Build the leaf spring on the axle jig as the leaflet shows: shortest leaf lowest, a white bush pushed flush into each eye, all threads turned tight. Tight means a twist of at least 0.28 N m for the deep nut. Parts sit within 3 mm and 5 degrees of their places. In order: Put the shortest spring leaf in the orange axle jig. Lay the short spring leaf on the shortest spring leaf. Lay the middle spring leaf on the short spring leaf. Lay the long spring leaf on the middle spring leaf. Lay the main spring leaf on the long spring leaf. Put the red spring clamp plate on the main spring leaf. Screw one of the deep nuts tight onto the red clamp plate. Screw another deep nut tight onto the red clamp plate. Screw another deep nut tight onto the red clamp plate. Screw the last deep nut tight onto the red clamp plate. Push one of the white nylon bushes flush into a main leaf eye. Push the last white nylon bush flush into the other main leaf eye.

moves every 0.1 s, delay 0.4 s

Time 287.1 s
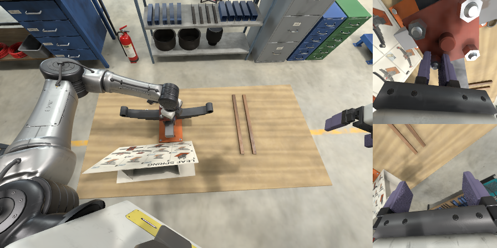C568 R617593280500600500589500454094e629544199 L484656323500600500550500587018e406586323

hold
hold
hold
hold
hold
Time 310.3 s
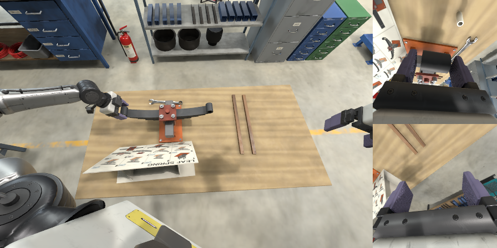C568 R617593280500600500589500454094e629544199 L423651328534594502495500600062e352568280

L481454510473468502500
L486475519473469505500
L496508527472470506500
L506535526472470508500
L512548517472471510500
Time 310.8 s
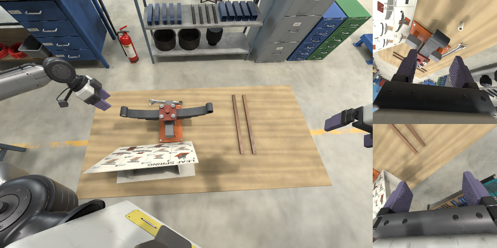C568 R617593280500600500589500454094e629544199 L413625327538592486457530585062e348563270

L514553510472472512500
L514554509472472513500
L514553509472473515500
L514552509473475517500e534529533
L514551508473477518500e538530531
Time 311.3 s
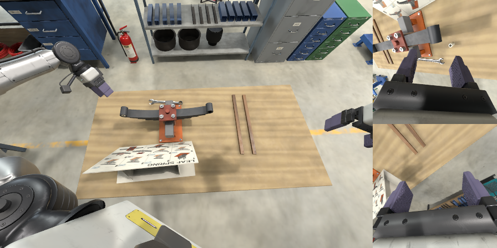C568 R617593280500600500589500454094e629544199 L412630338541584463419552528062e355569286

L514549508475478518500e541532529
L511543504480483515500
L507533500488490510500
L503521498495496505500
L501509499
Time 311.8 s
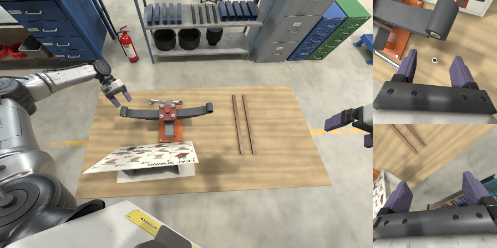C568 R617593280500600500589500454094e629544199 L419658343542571443410524464062e373585304

L500502500500500500500
hold
hold
L502508499501500500470
L503517497
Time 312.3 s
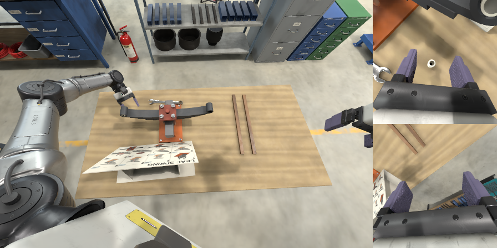C568 R617593280500600500589500454094e629544199 L423673343541564435416500446062e384595310

L504521495
L504520495
L503517496
L502514496
hold
